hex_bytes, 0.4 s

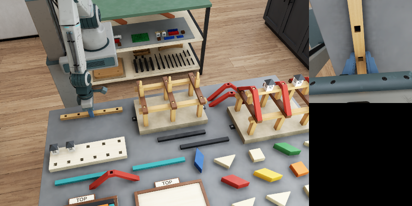R -340 953 847, 1 100 0, 15 0 -99, 22. Base. Camera 1816, -3 73 69, 100 4 0

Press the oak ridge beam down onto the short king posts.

802803620800800800FFF800800800
